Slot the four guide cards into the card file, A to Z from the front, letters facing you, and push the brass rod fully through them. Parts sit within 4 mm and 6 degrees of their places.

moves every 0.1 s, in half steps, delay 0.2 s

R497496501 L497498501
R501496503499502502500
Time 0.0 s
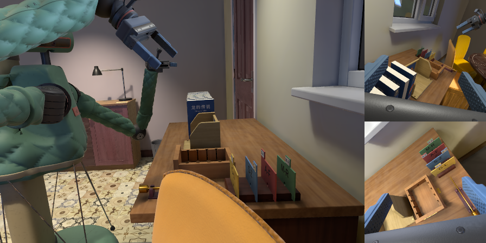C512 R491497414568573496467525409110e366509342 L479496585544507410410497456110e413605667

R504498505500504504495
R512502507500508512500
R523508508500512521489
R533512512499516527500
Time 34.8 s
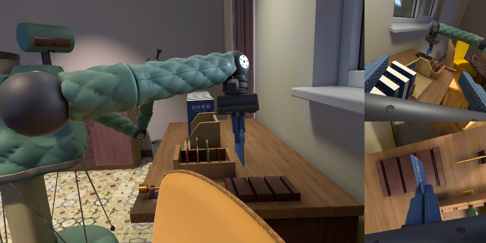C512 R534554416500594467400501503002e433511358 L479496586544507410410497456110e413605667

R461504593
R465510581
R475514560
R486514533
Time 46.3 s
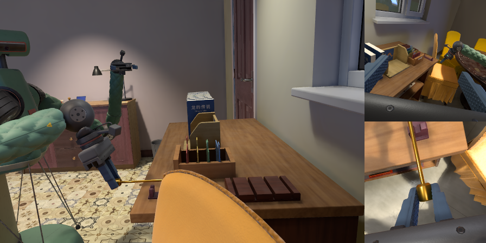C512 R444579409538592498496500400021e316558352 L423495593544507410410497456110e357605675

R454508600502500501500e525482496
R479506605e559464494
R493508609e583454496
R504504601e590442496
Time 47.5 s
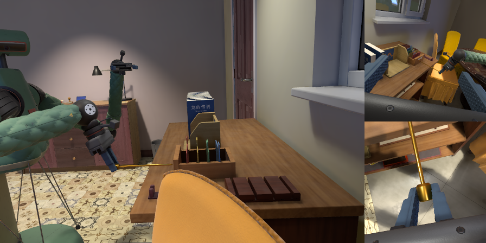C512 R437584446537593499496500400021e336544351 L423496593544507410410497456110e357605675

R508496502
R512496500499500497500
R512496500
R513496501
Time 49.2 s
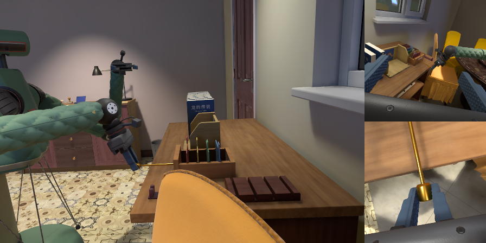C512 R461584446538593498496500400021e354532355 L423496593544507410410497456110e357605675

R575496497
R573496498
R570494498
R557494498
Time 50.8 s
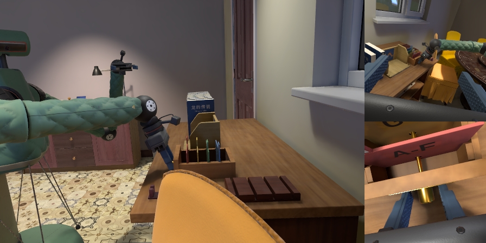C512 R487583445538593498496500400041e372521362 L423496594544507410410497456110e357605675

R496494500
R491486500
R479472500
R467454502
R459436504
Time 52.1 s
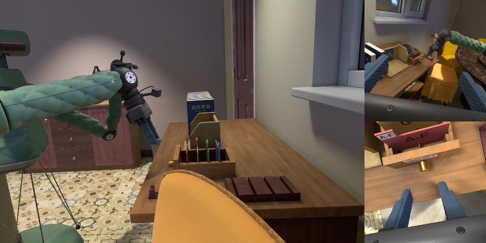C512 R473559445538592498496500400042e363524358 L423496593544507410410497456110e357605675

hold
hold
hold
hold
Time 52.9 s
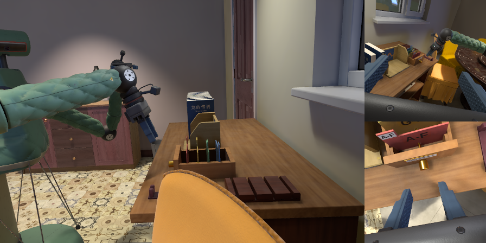C512 R473558445538592498496500400042e363524358 L423496593544507410410497456110e357605675

hold
hold
hold
hold
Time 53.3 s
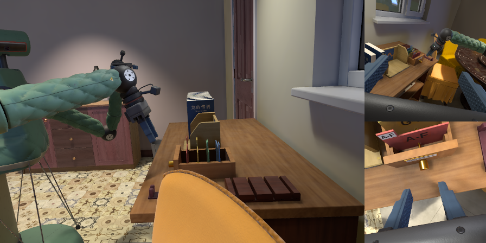C512 R473558445538592498496500400042e363524358 L423496593544507410410497456110e357605675

done
